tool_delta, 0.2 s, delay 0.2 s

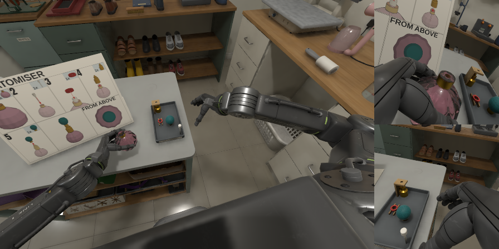R 30 424 351, -55 84 -6, -8 1 100, 81, tips 13 -10 103, 18 89 104, 3 90 105, -11 90 102, -24 88 86. L -228 492 280, 70 46 55, 62 0 -78, 67, tips 13 1 105, 17 -77 105, 3 -81 105, -11 -79 102, -23 -76 91. Base. Camera 568, 0 82 57, 100 0 0

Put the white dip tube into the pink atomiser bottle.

R506499502499501499500t500500500i500500500r500500500 L501500500500500500485t501477500i500513500m501509500r500505500l500500500 B500500500
